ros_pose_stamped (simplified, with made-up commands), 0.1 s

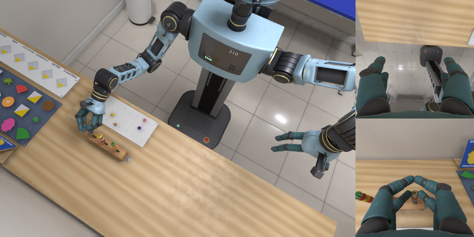R 593 -364 183, 84 -4 -54, -5 -100 0, 0, tips 19 -8 130, 19 6 129, -19 14 132, -19 -14 132. L 404 342 456, 0 0 -100, 0 -100 0, 112, tips 19 66 131, 19 -66 131, -19 -66 131, -19 66 131. Base. Camera 716 68 1078, -36 -12 -93, -47 88 6
right_pose: {position: {x: 0.5929, y: -0.3640, z: 0.1835}, orientation: {x: 0.877, y: -0.023, z: 0.480, w: 0.013}}
right_gripper: {position: 0.0000}
right_thumb: {thumb_x: 0.0186, thumb_y: -0.0075, thumb_z: 0.1295}
right_index: {index_x: 0.0186, index_y: 0.0061, index_z: 0.1289}
right_middle: {middle_x: -0.0186, middle_y: 0.0135, middle_z: 0.1319}
right_ring: {ring_x: -0.0186, ring_y: -0.0143, ring_z: 0.1318}
left_pose: {position: {x: 0.4040, y: 0.3420, z: 0.4555}, orientation: {x: 1.000, y: 0.001, z: -0.001, w: 0.001}}
left_gripper: {position: 0.1117}
left_thumb: {thumb_x: 0.0186, thumb_y: 0.0661, thumb_z: 0.1310}
left_index: {index_x: 0.0186, index_y: -0.0661, index_z: 0.1310}
left_middle: {middle_x: -0.0186, middle_y: -0.0661, middle_z: 0.1310}
left_ring: {ring_x: -0.0186, ring_y: 0.0661, ring_z: 0.1310}
base: {forward: 0.0000, left: 0.0000, turn_left: 0.000}

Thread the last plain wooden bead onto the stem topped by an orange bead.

right_pose: {position: {x: 0.5932, y: -0.3642, z: 0.1822}, orientation: {x: 0.877, y: -0.023, z: 0.479, w: 0.012}}
right_thumb: {thumb_x: 0.0186, thumb_y: -0.0090, thumb_z: 0.1301}
right_index: {index_x: 0.0186, index_y: 0.0080, index_z: 0.1294}
right_middle: {middle_x: -0.0186, middle_y: 0.0078, middle_z: 0.1290}
right_ring: {ring_x: -0.0186, ring_y: -0.0085, ring_z: 0.1289}
left_pose: {position: {x: 0.4042, y: 0.3415, z: 0.4557}, orientation: {x: 1.000, y: 0.001, z: -0.001, w: 0.001}}
base: {forward: -0.0001, left: 0.0000, turn_left: 0.000}
